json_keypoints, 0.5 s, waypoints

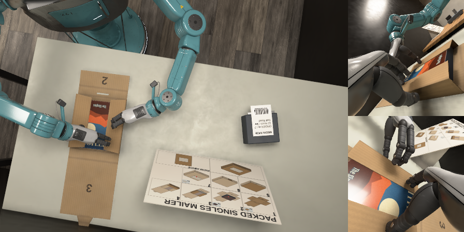R 622 -80 45, 1 1 -100, 63 78 2, 96, tips 16 -8 122, 21 106 124, 4 107 125. L 603 35 50, 8 -61 -79, -11 78 -62, 45, tips 15 -17 124, 21 -77 125, 4 -77 125. Base. Camera 723 209 1160, -7 2 -100, 29 96 0
{"right": {"points": [621.0, -80.9, 165.3, 585.9, -124.6, 44.4, 658.9, -34.5, 46.3], "thumb": [16.2, -8.2, 122.1], "index": [21.3, 105.6, 124.3], "middle": [3.9, 106.7, 124.7]}, "left": {"points": [593.0, 107.9, 144.6, 598.9, 60.0, 30.0, 606.3, 9.4, 69.9], "thumb": [15.3, -16.8, 124.2], "index": [21.3, -76.7, 125.2], "middle": [4.4, -76.5, 125.2]}, "base": [0.0, 0.0, 0.000]}

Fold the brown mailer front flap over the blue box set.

{"right": {"points": [621.6, -81.5, 163.7, 586.3, -125.4, 43.0, 659.3, -35.5, 44.5], "thumb": [15.8, -7.7, 122.2], "index": [21.2, 105.0, 124.5], "middle": [2.9, 107.7, 125.7]}, "left": {"points": [585.0, 89.5, 144.6, 591.5, 41.8, 30.1, 599.1, -8.6, 69.7], "thumb": [15.2, -17.1, 124.6], "index": [21.3, -77.1, 125.1], "middle": [4.4, -75.9, 125.4]}}
